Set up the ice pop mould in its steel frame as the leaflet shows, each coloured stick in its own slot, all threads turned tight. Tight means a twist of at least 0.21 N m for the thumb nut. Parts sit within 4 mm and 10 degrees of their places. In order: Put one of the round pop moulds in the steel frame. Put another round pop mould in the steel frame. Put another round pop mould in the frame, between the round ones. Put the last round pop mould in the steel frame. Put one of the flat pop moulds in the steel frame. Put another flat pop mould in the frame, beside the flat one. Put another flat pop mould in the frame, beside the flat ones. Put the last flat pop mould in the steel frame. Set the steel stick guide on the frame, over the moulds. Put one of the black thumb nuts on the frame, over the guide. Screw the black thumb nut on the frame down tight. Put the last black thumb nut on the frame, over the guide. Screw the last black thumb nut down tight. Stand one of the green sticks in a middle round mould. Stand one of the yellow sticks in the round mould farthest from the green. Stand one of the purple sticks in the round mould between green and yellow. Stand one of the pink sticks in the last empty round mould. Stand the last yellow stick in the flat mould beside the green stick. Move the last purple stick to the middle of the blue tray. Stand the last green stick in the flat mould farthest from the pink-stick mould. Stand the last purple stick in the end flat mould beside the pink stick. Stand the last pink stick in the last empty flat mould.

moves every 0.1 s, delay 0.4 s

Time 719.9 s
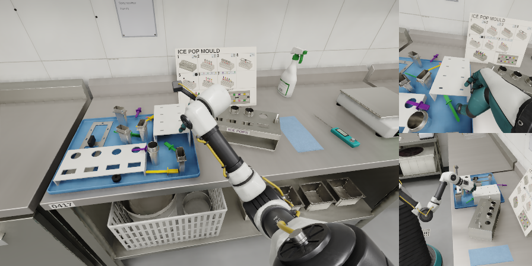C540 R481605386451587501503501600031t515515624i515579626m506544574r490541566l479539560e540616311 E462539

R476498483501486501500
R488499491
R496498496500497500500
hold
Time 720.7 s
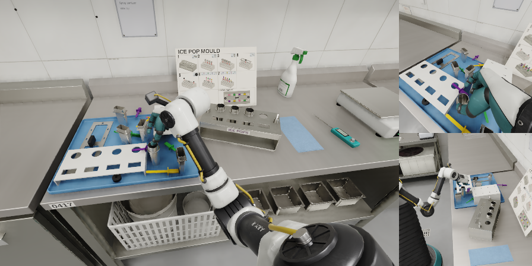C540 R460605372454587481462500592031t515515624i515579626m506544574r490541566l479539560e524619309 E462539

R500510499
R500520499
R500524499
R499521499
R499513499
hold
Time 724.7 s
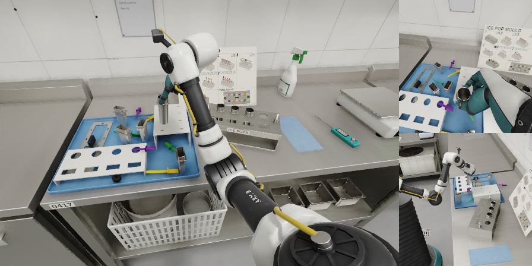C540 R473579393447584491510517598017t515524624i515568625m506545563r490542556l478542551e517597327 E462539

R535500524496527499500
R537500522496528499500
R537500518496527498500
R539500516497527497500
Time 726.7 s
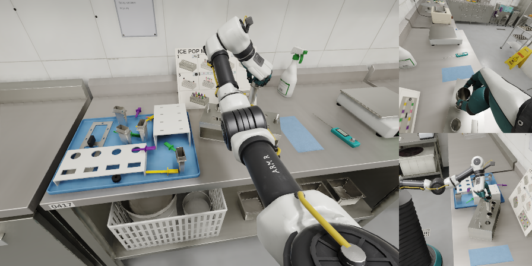C540 R560580420518589542587506451017t515524624i515568625m506545563r490542556l478542551e526569339 E462539

hold
hold
R499497498500500500500
hold
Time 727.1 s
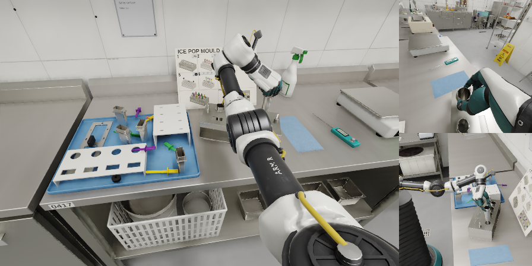C540 R568590418530587539579500439017t515524624i515568625m506545563r490542556l478542551e528573338 E462539

hold
R500498497
hold
hold
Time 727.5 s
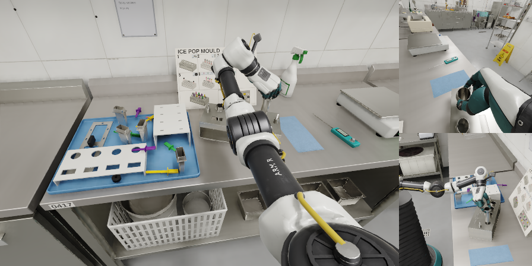C540 R567590418530587539579500439017t515524624i515568625m506545563r490542556l478542551e528573338 E462539

hold
R502503497500500499500
R503509497
R503516497499500499500
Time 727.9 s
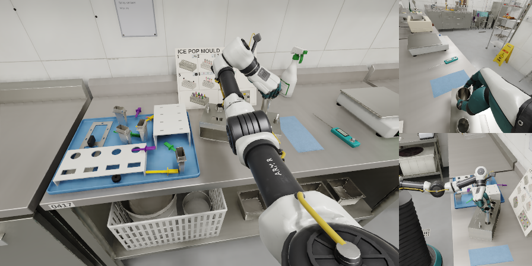C540 R567590418530587539579500439017t515524624i515568625m506545563r490542556l478542551e528573338 E462539

R501521498
R500525498
R499526498
R500526497
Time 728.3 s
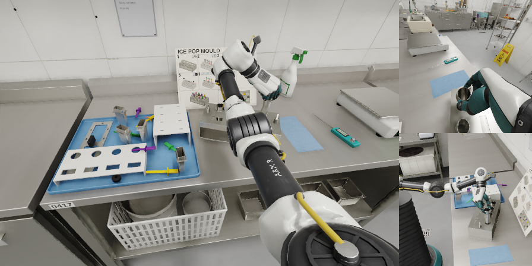C540 R568593418531587539579499439017t515524624i515568625m506545563r490542556l478542551e529575338 E462539

R500522497
R500516497
R500511497t500509498i502490498r500501500
Rt500503499i501497499
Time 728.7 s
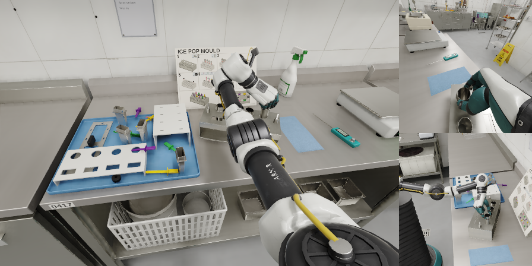C540 R568605418531587538579498439017t515524624i515568625m506545563r490542556l478542551e529580336 E462539

Rt500499500i500501500r500499500
R500498497t500497500i499503500r500499500
Rt500495500i499505500
Rt500494500i500507500m500499505r500499504l500499504
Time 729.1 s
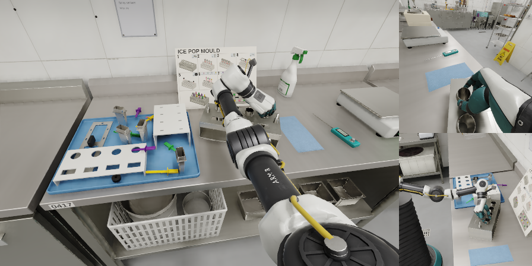C540 R569612418531587538579498439018t515524624i515568626m506545563r490543556l478542551e529582335 E462539

Rt500497500i500504500m500498507l500499503
Rm500498508r500499507l501498506
Rt500501500m500500506l500499503
Rm500501504r500500504l500500503
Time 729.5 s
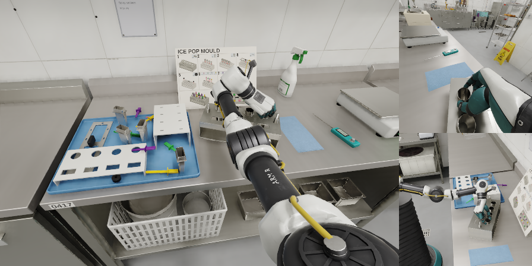C540 R569612418531587538579498439024t515520624i515572626m506545563r490542556l478542551e529583335 E462539

Rl500500502
Rr500500502l501499503
Rm500500501
R499496498
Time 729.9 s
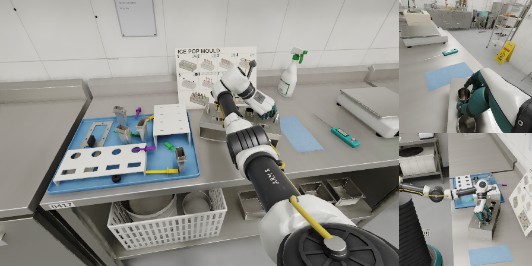C540 R569612418531587538579498439027t515518624i515575626m506543572r491540564l478540557e529583335 E462539

R497487497
R492478496500498500500i500499500
R476481494499491500500t501505499i501494499m500500499l500500499
R458490490498484499500t500503500i500497500m500500501l500501500
R446496488497480499500t500504500i500496500m500500499
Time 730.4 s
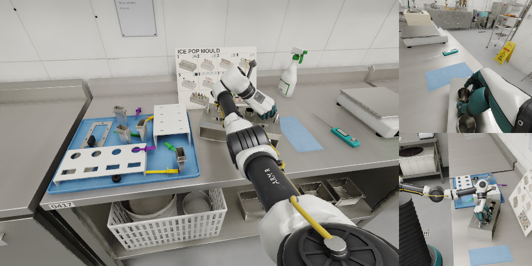C540 R568612418531587538579498439026t515518624i515575626m506543574r491540566l479539560e529582335 E462539

R443497488496479499500t500498500i500501500m500500501
R443498488496479500500t500499500
R443498488497479500500t500499500i500501500l500499500
R442498489497479499500
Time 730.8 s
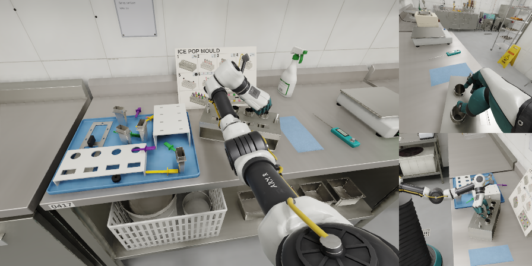C540 R556606415526588541588497452022t515521624i515572625m506543574r491540566l479539559e527592331 E462539

R442498489496479499500
R442498489496479500500
R443498489497479500500
R443498489497479500500
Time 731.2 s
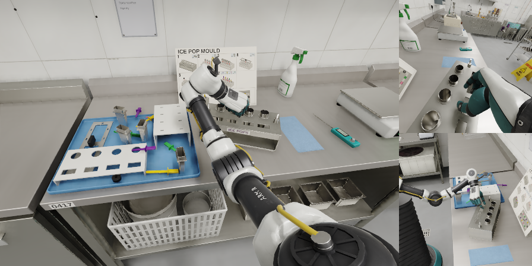C540 R531605411513590542598494481023t515521624i515573625m506543575r491540566l479539560e517600325 E462539

R443498489497479499500
R442498489497478499500
R442498489497478500500
R442498490497478500500
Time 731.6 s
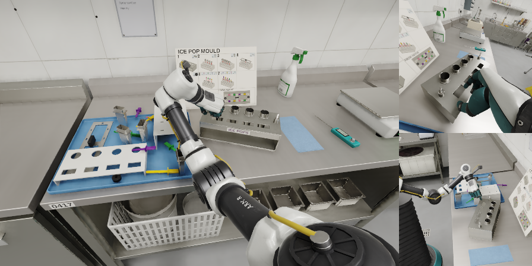C540 R507605407502592540599493512022t515521624i515573625m506543575r491540566l479539560e505603319 E462539

R442498490497479500500
R443498490496479500500
R441498489496479500500
R443498490497479500500
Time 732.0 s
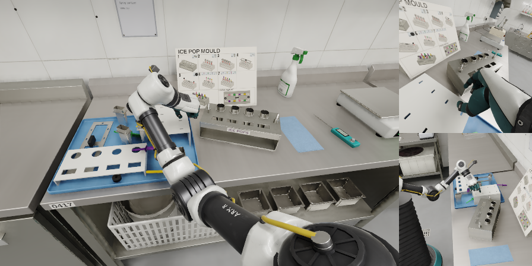C540 R482605403491594534590493543022t515521624i515573625m506543575r491540566l479539560e492602313 E462539

R442498490497479500500
R443498490497479500500
R445497490497480500500
R455498492498483500500
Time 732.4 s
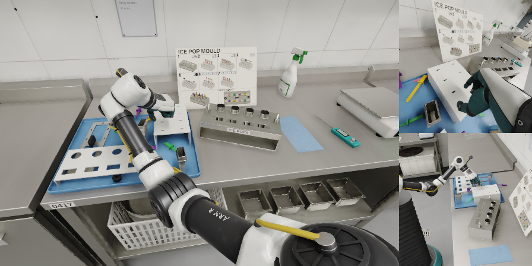C540 R457606400483596524573496568022t515521624i515573625m506543575r491540566l479539560e481597308 E462539

R469498494499488500500
R484499496499494500500
R495497498500498501500
hold
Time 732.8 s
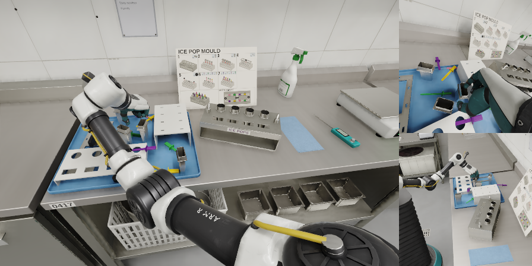C540 R434605396478597514550499587022t515521624i515573625m506543575r491540566l479539560e474589306 E462539

hold
R500499498
hold
hold
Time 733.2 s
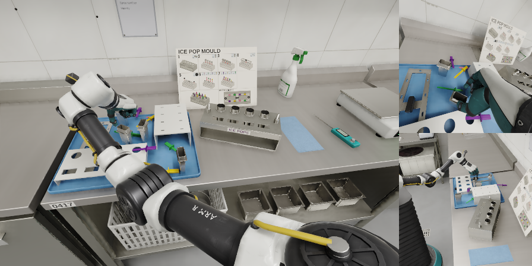C540 R428605395477597511543500590022t515521624i515573625m506543575r491540566l479539560e473588306 E462539

hold
R499509499
R499520499
R499525499
R499520499
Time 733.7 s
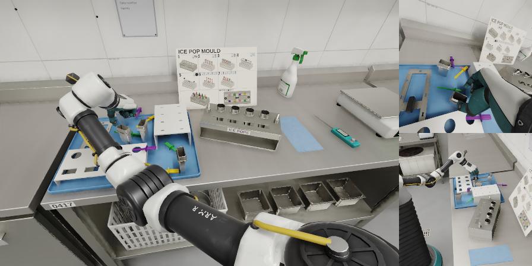C540 R428605395477597511543500590022t515521624i515573625m506543575r491540566l479539560e473588306 E462539

R500511499
R500503498
hold
R500498498t500504500i500495500
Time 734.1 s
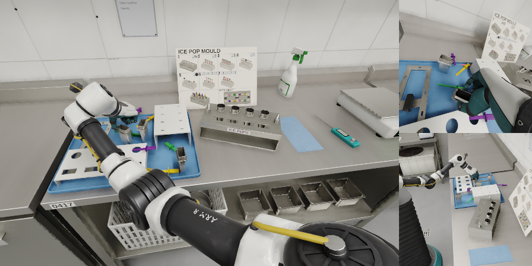C540 R427615395477597511543500590022t515521624i515573625m506543575r491540566l479539560e474591305 E462539

hold
Rt500504500i500495500
Rt500503500i500495500
Rt500503500i500495500
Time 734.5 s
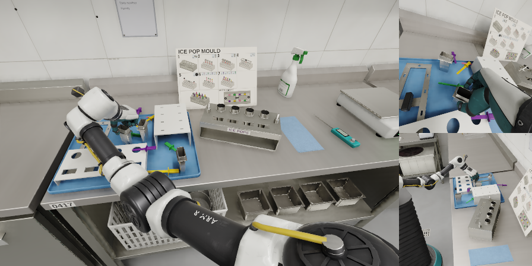C540 R427616395477597511543500590022t515521624i515572625m506543575r491540566l479539560e474592304 E462539

Rt500503500i500495500
Rt500503500i500495500
Rt500501500i500499500
Rt500503499i501496498m500500499
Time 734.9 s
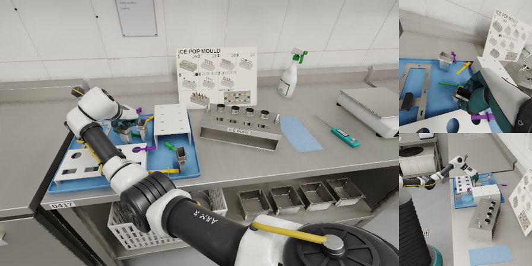C540 R427616395477597511543500590013t515526624i515565626m506543575r491540566l479539560e474592304 E462539

Rt500508498i501492497m500500497r499500498l501501498
Rt501511497i502489496r500500497
Ri501490497m500500497r500500497l501500497
Rm500500497r500500497l501500497
Rm500500497r500500497
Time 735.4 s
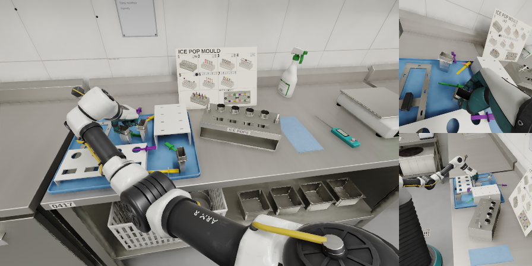C540 R427616395477597511543500590011t515527624i516563625m506543574r491540566l479539560e474592304 E462539

Rm500500497r500500497l500500498
R500496498m500500497r500500497l500500498
R500487498
R500476499m500500497r500501497l500501498
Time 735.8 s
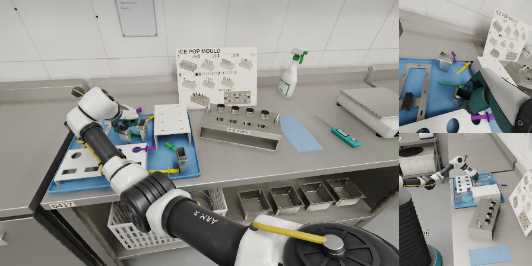C540 R427616395477597511543500590010t515528624i515562625m507544570r490540562l479539556e474592304 E462539

R500463499
R500455499m500500497l500501498
R502448499m500501498r499501499
R507447499
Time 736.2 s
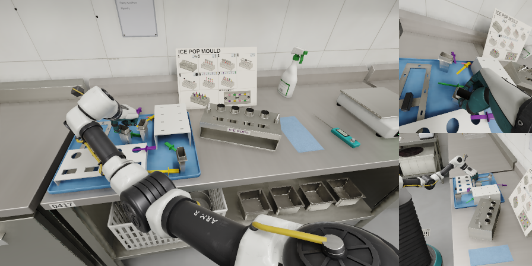C540 R427613395477597511543500590010t515528624i515562625m507544567r491540559l479539554e473590305 E462539

R522456503500499499500
R538468506500498500500m500501499r500502499l500501499
R549484509499497500500
R553493509500497500500
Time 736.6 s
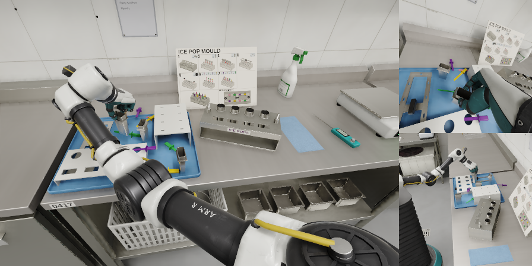C540 R428595395476597511543500590010t515528624i515562625m507544564r490541557l479541551e471581308 E462539

R555497510500497500500
R555498509500497499500
R555497509500497499500
R555498509500497500500
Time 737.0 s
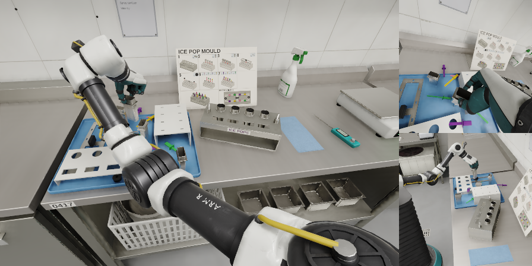C540 R444584399476597510540500592011t515528624i515562625m507545563r490543556l478542551e479585314 E462539

R555498510500497500500
R555498510500497500500
R554498509500496500500
R554497509500496500500
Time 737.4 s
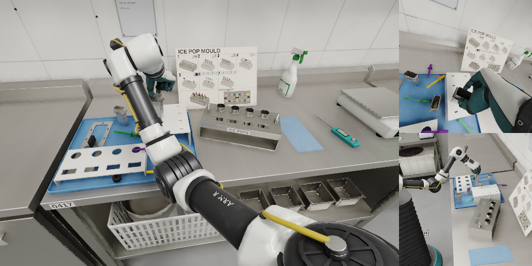C540 R467584403476597509536500593011t515528624i515562625m507545563r490543556l478542550e495592321 E462539

R554497509500497500500
R554498509500497500500
R554500509500497500500
R549503508500498500500
